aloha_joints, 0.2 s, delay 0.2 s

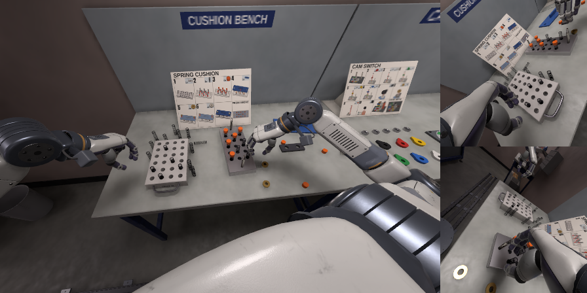R joints -12 63 19 126 91 -77 -32, 386 -319 135, 1 1 -100, 53 85 1, 30, tips 15 24 124, 24 69 125, 7 69 125, -10 40 66, -21 39 60. L joints 65 51 -58 121 71 -73 18, 494 127 192, 0 0 -100, -70 72 0, 25, tips 15 -27 124, 24 -67 125, 6 -67 126, -10 -40 66, -21 -39 59. Torso joints 718. Base. Camera 121 -32 586, 59 -27 -76, -41 -91 0
[1.129, 0.891, -1.010, 2.105, 1.242, -1.265, 0.313, 0.26, 0.015, -0.027, 0.124, 0.024, -0.067, 0.125, 0.006, -0.067, 0.126, -0.010, -0.040, 0.066, -0.021, -0.039, 0.059, -0.211, 1.106, 0.327, 2.198, 1.583, -1.338, -0.553, 0.31, 0.015, 0.024, 0.124, 0.024, 0.069, 0.125, 0.007, 0.069, 0.125, -0.010, 0.040, 0.066, -0.021, 0.039, 0.060, 0.718, 0.000, 0.000, 0.000]

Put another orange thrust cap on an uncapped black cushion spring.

[1.130, 0.890, -1.011, 2.103, 1.242, -1.267, 0.312, 0.27, 0.015, -0.027, 0.124, 0.024, -0.067, 0.125, 0.006, -0.067, 0.126, -0.010, -0.040, 0.066, -0.021, -0.039, 0.059, -0.576, 0.848, 0.800, 2.204, 1.610, -1.533, -0.811, 0.31, 0.015, 0.024, 0.125, 0.024, 0.070, 0.125, 0.006, 0.070, 0.125, -0.010, 0.041, 0.066, -0.021, 0.039, 0.060, 0.718, 0.000, 0.000, 0.000]
